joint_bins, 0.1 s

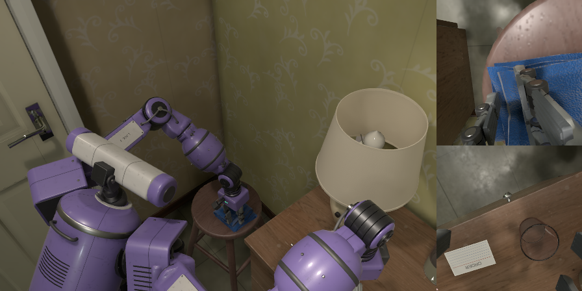R joints 103 146 -51 88 -58 112 -145, 333 -590 1004, -3 4 -100, 77 63 0, 128. L joints 134 34 -117 91 96 -46 77, 589 -85 497, 0 -8 -100, 9 99 -8, 25. Torso joints 155. Camera -132 -687 1947, 50 46 -74, 62 -78 -7

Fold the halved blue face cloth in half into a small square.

128 128 128 128 128 128 128 255 127 128 128 128 128 128 128 50 128
